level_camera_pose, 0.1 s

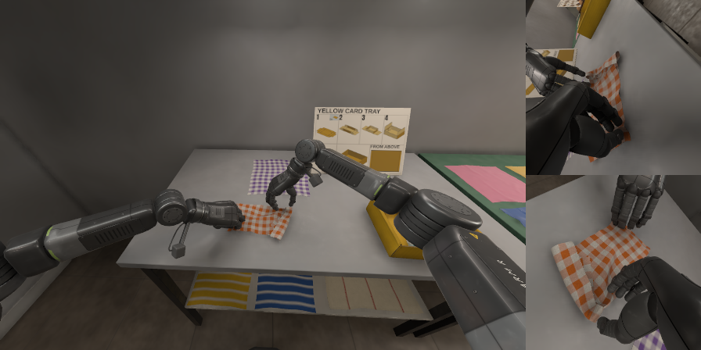R 73 475 426, 17 98 2, -98 17 -11, 37, tips 15 21 125, 21 73 125, 4 73 126, -12 74 121, -28 75 109. L -101 500 355, 11 92 38, -99 14 -5, 3, tips 15 -40 123, 21 -58 125, 4 -57 125, -12 -53 122, -28 -55 110. Base. Head 2 34. Camera 1355, 0 62 78, 100 0 0
R518619357517598502402517489037t500500500i500500500m500500500r500500500l500500500 L475625339511592538401514495003t500500500i500500500m500500500r500500500l500500500 B500500500 E500500

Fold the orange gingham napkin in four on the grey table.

R517616357517598502402517489037l500499500 L475624339511592538401514495006t500502500m500499500r500499500l500499500 E499500
